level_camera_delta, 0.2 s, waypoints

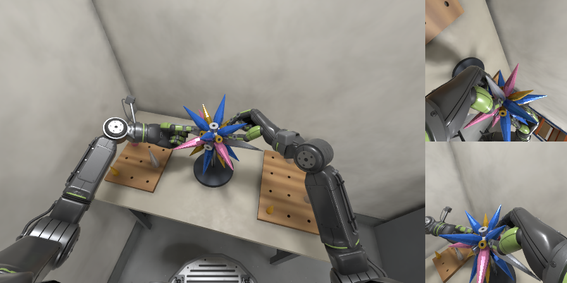R 54 415 366, -81 56 19, -2 -34 94, 10, tips 15 29 124, 15 64 125, 6 45 62, -10 43 56, -22 41 51. L -68 467 411, 98 -18 -7, -20 -87 -46, 10, tips 13 -30 124, 16 -65 125, 6 -45 62, -10 -43 56, -22 -41 51. Base. Head 0 52. Camera 1416, 0 79 61, 100 0 0

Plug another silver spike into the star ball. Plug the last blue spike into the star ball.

R502500504500491500490t503531487i506468485m500500500r500500500l500500500 L497501494500491501490t507468487i505531486m500500500r500500500l500500500 B500500500 E500500
